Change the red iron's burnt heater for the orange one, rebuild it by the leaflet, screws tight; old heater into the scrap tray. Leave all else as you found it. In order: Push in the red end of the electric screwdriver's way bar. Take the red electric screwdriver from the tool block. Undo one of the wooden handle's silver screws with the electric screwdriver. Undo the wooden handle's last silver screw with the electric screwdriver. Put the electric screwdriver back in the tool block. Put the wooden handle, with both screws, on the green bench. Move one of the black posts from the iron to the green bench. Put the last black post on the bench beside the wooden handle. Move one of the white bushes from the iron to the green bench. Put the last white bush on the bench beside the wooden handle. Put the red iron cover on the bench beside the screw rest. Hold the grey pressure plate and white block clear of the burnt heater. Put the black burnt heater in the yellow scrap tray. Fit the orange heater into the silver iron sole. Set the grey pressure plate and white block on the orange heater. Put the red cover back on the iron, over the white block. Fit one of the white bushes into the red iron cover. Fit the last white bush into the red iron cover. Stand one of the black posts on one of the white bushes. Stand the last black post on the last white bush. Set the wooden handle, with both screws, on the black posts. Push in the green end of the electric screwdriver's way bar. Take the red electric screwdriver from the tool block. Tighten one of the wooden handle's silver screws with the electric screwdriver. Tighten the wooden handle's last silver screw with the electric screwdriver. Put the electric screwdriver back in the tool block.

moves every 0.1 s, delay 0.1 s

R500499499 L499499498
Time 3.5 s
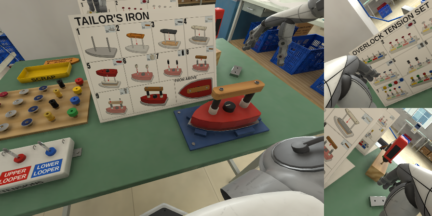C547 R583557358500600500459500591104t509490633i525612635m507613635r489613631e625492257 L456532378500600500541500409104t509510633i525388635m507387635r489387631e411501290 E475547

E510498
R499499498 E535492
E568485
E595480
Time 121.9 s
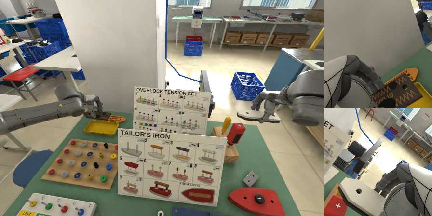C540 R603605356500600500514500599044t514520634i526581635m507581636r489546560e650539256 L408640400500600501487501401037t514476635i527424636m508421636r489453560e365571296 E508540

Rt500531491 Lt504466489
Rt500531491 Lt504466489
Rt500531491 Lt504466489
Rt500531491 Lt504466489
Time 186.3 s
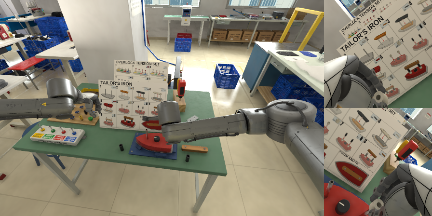C540 R507637366500600500514500599013t516535634i526562635m506566635r489546560e589574316 L417625383500600500485500401015t516467634i525436635m507436635r489453560e361547291 E508540

R501506498t500522492 Lt495479493
Rt500522492 Lt495479493
Rt500522492 Lt495479493
Rt499519494i498490497m500489496 Lt495479493
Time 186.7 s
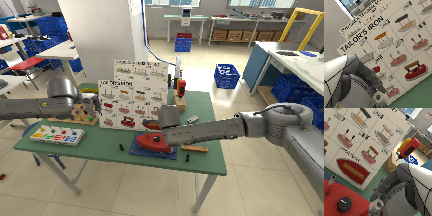C540 R507640366500600500513500599013t516535634i526562635m506566635r489546560e589576315 L417625383500600500485500401015t516467634i525436635m507436635r489453560e361547291 E508540

Rt499515495i499493498m500490496 Lt495479493
R501503499t499516495e498498501 Lt495479493i499506498
R501511499t499516495 Lt495479493
R501519499t499516495m500489495 Lt495479493
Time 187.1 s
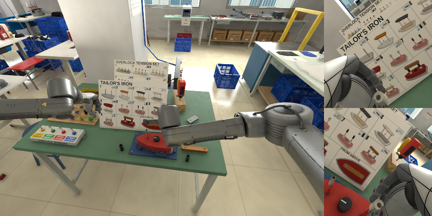C540 R507642366500600500514500599013t516535634i527561636m506567635r489546560e589576315 L417625383500600500485500401015t516467634i525436635m507436635r489453560e361547291 E508540

R501525498t499516495 Lt495479493
R501525499t498516495 Lt495479493
R501522498t499518494i497492497m500488495 Lt495479493
R501518498t499521492i497491496m500487494 Lt495479493
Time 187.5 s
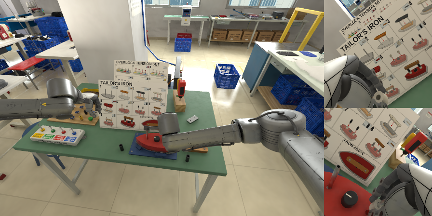C540 R507651366500600500514500599013t516535634i527561635m506567635r489546560e588582314 L417625383500600500485500401015t516467634i525436635m507436635r489453560e361547291 E508540

R501513499t499521492 Lt495479493
R501507499t499510497i499496498m500494497e497502500 Lt495479493
Rt500499500i500500501m499500500 Lt495479493
Rm500501500 Lt495479493
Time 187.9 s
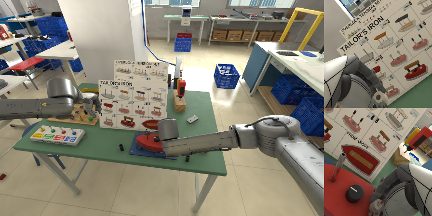C540 R507657366500600500513500599013t516535634i526561635m506567635r489546560e587585313 L417625383500600500485500401015t516467634i525436635m507436635r489453560e361547291 E508540

Rt500499500i500501500 Lt495479493
Rm500501500 Lt495479493
Rt500499500i500502499m500501500 Lt495479493
Rt499495500i500506500m500505500r500500501 Lt495479493
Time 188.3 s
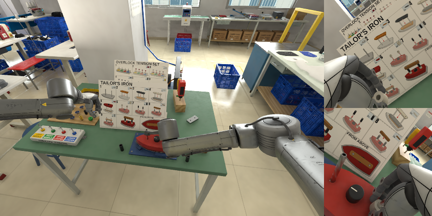C540 R507657366500600500513500599017t516533634i526563636m506569636r489546560e587585313 L417625383500600500485500401015t516467634i525436635m507436635r489453560e361548291 E508540

Rt498490500i501514500m500508500r500498505 Lt495479493
Rt498491500i499515500m500508500r500497507 Lt495479493
Rt499496500i499508500r500498507 Lt495479493
Rm501501500r500500506 Lt495479493
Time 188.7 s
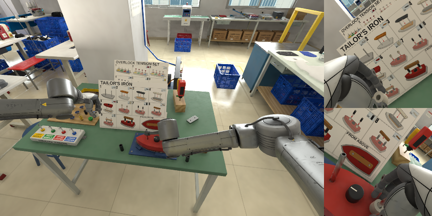C540 R507657366500600500513500599038t514524634i526578635m506577635r489544566e587585313 L417625383500600500485500401015t516467634i525436635m507436635r489453560e361548291 E508540

Rr500500504 Lt495479493
Lt495479493
Lt495479493
Lt495479493
Lt495479493
R501495499 Lt495479493
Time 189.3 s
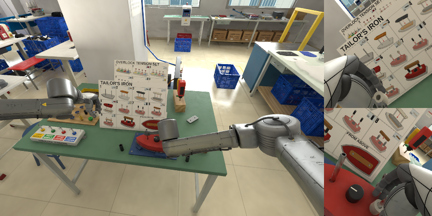C540 R507657366500600500513500599038t514524634i526578636m507578635r489543571e587585313 L417625383500600500485500401015t516467634i525436635m507436635r489453560e361548291 E508540

R501488499 Lt495479493
R501480499 L508499497t495479493
R501473498 L518500495t495479493
R501467498e502478506 L531501493t495479493
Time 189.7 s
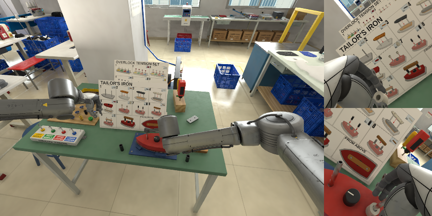C540 R507650366500600501514500599038t514524634i526578636m507578635r489543571e588581314 L421625383500600500485500401015t516467634i525436635m507436635r489453560e362549292 E508540

R501462499i500499500m500499500 L543501491t495479493
R503465498 L550501489t495479493
R506473494t500507499i500496499m500496499r500500499 L553501488500499500500t496476491i499508497m499514493
R513483490t500501500i500498500m500498500r500500501 L554502488t496473490i499509497m498515492
